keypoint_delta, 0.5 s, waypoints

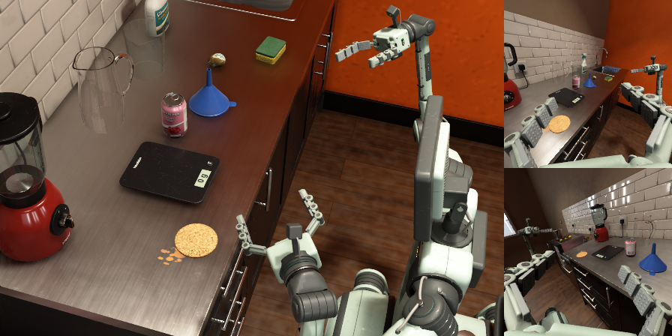R 293 1011 1401, -80 7 -60, -52 42 74, 116. L 74 968 865, -27 7 96, 91 -30 28, 116. Camera 1245, 3 71 71, 100 -4 0

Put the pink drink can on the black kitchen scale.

R320532476499500500500500500
